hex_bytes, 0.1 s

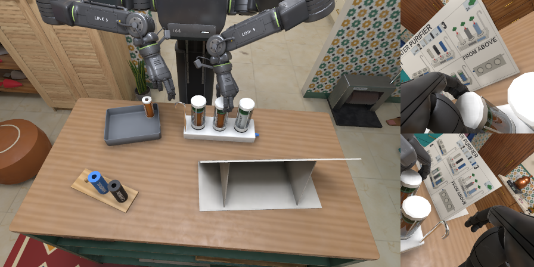R -108 527 574, 0 100 1, 52 1 -86, 74, tips 13 -4 105, 20 82 106, 5 83 105, -8 33 56, -18 32 50. L 91 606 583, -2 100 1, -39 -2 92, 49, tips 12 -9 105, 20 -70 105, 5 -71 105, -8 -35 47, -18 -34 43. Base. Camera 775, 1 80 59, 100 -2 0

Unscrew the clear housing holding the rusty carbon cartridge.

7FB7FD8018008008001548008008008008008008008008008008008008008008008008008008077FE7E892A800800800800800800800800800800800800800800800800800800
